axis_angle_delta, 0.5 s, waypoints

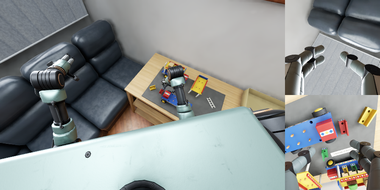R 457 -296 928, 16 -15 -97, 86 50 6, 69, tips 0 -44 146, 12 42 147, -12 43 147. L 592 313 1183, 89 17 -43, -37 82 -44, 31, tips 0 24 145, 12 -24 147, -12 -23 146. Base. Camera 115 -13 1563, 45 -10 -89, -21 -98 0

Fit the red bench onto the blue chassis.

right position: 3.0 0.9 -3.9; rotation: 0.22 0.01 -0.98 44.1; gripper: 7.0; thumb: 0.0 0.0 0.0; index: 0.0 0.0 0.0; middle: 0.0 0.1 0.0
left position: 0.0 0.0 0.0; gripper: 3.0; thumb: 0.0 0.0 0.0; index: 0.0 0.0 0.1; middle: 0.0 0.0 0.0
base: 0.0 0.0 0.0
